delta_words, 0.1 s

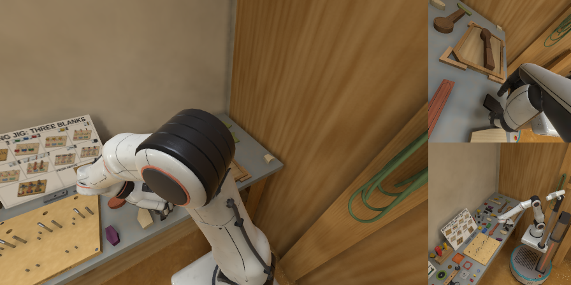R -208 646 340, 2 100 0, 98 -2 21, 28, tips 22 32 176, 22 101 178, 9 62 105, -14 57 94, -30 56 84. Base. Camera 671, 0 66 75, 100 0 0

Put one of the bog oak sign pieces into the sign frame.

R down 5 open 1t500500500i500500500m500500500r500500500l500500500 B500500500
